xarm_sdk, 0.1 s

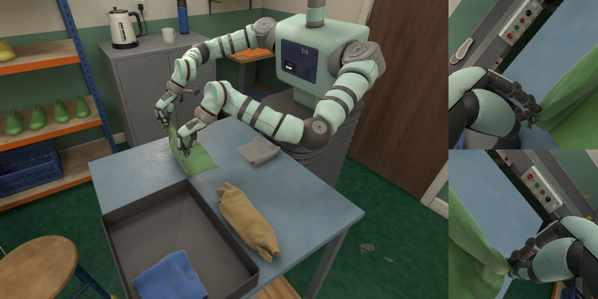R 623 -129 95, 5 0 -100, 100 7 5, 0, tips 11 37 105, 22 39 105, 4 39 106. L 627 70 96, 5 -1 -100, -100 7 -5, 0, tips 13 -40 102, 23 -44 105, 3 -44 104. Base. Camera 858 672 576, -41 -68 -60, -85 52 -1
right.set_servo_cartesian([623.5, -129.4, 95.1, 177.1, 0.3, 94.0])
right.set_gripper_position(0)
right.move_thumb(11.3, 36.6, 104.9)
right.move_index(21.7, 39.0, 104.5)
right.move_middle(3.8, 39.3, 106.0)
left.set_servo_cartesian([626.7, 69.9, 95.7, -177.0, -0.4, -93.9])
left.set_gripper_position(0)
left.move_thumb(12.9, -40.1, 102.1)
left.move_index(23.0, -43.8, 104.9)
left.move_middle(2.7, -43.9, 104.3)
base.move(0.0, 0.0, 0.0)

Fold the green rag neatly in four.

right.set_servo_cartesian([615.9, -128.6, 91.3, 180.1, 0.1, 94.0])
right.set_gripper_position(6)
right.move_thumb(13.8, 52.8, 98.7)
right.move_index(16.9, 30.2, 100.6)
right.move_middle(4.1, 33.3, 102.8)
left.set_servo_cartesian([619.2, 70.7, 92.0, -180.1, -0.1, -93.9])
left.move_thumb(15.5, -58.1, 91.8)
left.move_index(16.5, -30.4, 98.6)
left.move_middle(3.7, -37.2, 101.1)
base.move(-0.1, 0.0, 0.0)
